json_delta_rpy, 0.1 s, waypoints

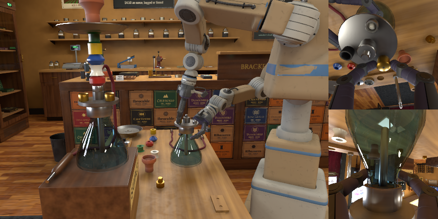R 401 138 120, 30 83 -47, -94 34 0, 49, tips 0 -33 145, 0 32 146. L 421 174 202, 22 8 -97, -32 95 0, 21, tips 0 19 145, 0 -18 146. Base. Camera -4 1048 462, 48 -85 -22, -87 -49 -1

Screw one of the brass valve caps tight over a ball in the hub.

{"right": {"position": {"x": 0.5, "y": -0.5, "z": -3.1}, "rotation": {"roll": -0.2, "pitch": 0.2, "yaw": -0.8}, "grip": 0.28, "thumb": {"thumb_x": 0.0, "thumb_y": 24.3, "thumb_z": -7.2}, "index": {"index_x": 0.0, "index_y": -34.0, "index_z": -11.9}}, "left": {"position": {"x": 0.8, "y": 1.7, "z": -1.0}, "rotation": {"roll": 0.1, "pitch": 0.0, "yaw": 0.0}, "grip": 0.20, "thumb": {"thumb_x": 0.0, "thumb_y": 1.6, "thumb_z": -0.1}, "index": {"index_x": 0.0, "index_y": -1.7, "index_z": -0.4}}, "base": {"forward": -0.1, "left": 0.1, "turn_left": 0.0}}
